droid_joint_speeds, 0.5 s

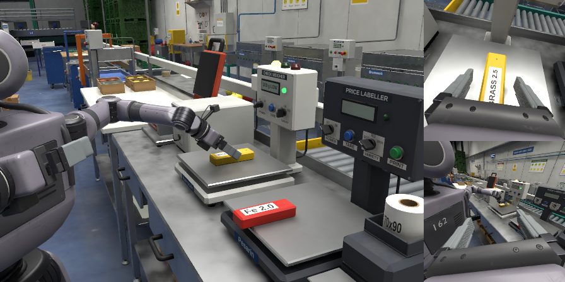R joints 54 24 -6 108 -60 85 -39, 364 -110 359, -19 98 -7, 94 20 28, 94. L joints 88 110 -90 116 45 -60 -116, 366 646 121, 53 56 -64, 72 -70 -2, 90. Torso joints 382. Camera 790 -513 543, -37 88 -30, 92 38 -3

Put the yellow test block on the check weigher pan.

[0.00, 0.00, 0.00, 0.00, 0.00, 0.00, 0.00, 0.00, 0.20, -0.05, 0.57, 0.03, 0.60, -0.77, -0.42, 0.01, 0.001]
